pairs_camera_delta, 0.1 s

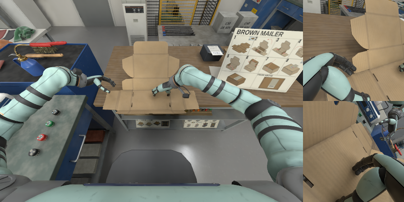R 58 -36 591, -2 38 93, -100 -3 -1, 65, tips 12 0 105, 16 79 105, 4 76 105. L -214 -71 532, 77 54 34, -11 64 -76, 53, tips 13 -7 105, 18 -73 106, 4 -73 105. Base. Head 0 50. Camera 1354, 0 -53 -85

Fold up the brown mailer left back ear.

R: position x=+1 y=+4 z=+6 rotation rx=-0.1 ry=+0.9 rz=-0.4 grip=-15 thumb thumb_x=+1 thumb_y=+6 thumb_z=+0 index index_x=+1 index_y=-4 index_z=+1 middle middle_x=+0 middle_y=+0 middle_z=+1 | L: position x=-2 y=-8 z=+9 rotation rx=-8.6 ry=-0.7 rz=-3.1 grip=-7 thumb thumb_x=+0 thumb_y=-1 thumb_z=+0 index index_x=+0 index_y=+1 index_z=+0 middle middle_x=+0 middle_y=+1 middle_z=+0
